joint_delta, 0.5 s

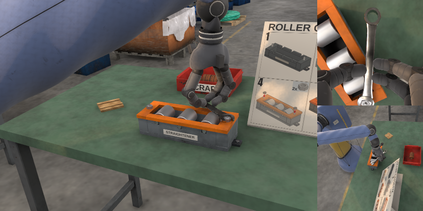R joints 119 33 -118 92 -75 26 161, 835 -210 928, -1 7 -100, 97 -24 -3, 10, tips 0 -18 160, 15 15 160, -15 14 160. Torso joints 514. Base. Camera 212 -724 1306, 59 69 -42, 73 -68 -8

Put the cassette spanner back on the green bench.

R497495502482497495520490t500522484i500500500m500499499 B500500500
